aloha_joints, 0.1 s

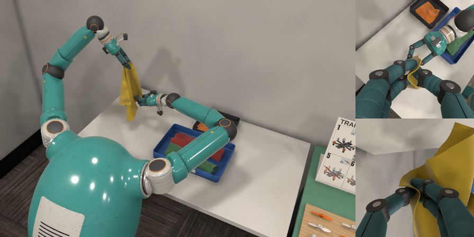R joints 122 59 -81 106 100 -19 -95, 553 108 156, 24 88 -40, -97 25 -4, 0, tips 0 -5 146, 12 1 146, -12 2 147. L joints 127 70 -38 89 -70 102 -79, 523 151 345, 26 -47 -84, -79 -61 9, 0, tips 0 2 146, 12 -4 147, -12 -2 146. Torso joints 320. Base. Camera -632 -590 1163, 71 29 -64, 42 -91 5
[2.225, 1.225, -0.664, 1.560, -1.230, 1.788, -1.386, 0.00, 0.000, 0.002, 0.146, 0.012, -0.004, 0.147, -0.012, -0.002, 0.146, 2.132, 1.028, -1.416, 1.856, 1.745, -0.328, -1.650, 0.00, 0.000, -0.005, 0.146, 0.012, 0.001, 0.146, -0.012, 0.002, 0.147, 0.320, 0.000, 0.000, 0.000]

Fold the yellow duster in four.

[2.168, 1.282, -0.615, 1.598, -1.188, 1.750, -1.423, 0.00, 0.000, -0.024, 0.128, 0.012, 0.020, 0.134, -0.012, 0.018, 0.135, 2.194, 1.037, -1.445, 1.876, 1.727, -0.380, -1.600, 0.00, 0.000, 0.021, 0.129, 0.012, -0.018, 0.136, -0.012, -0.019, 0.136, 0.320, 0.000, 0.000, 0.000]
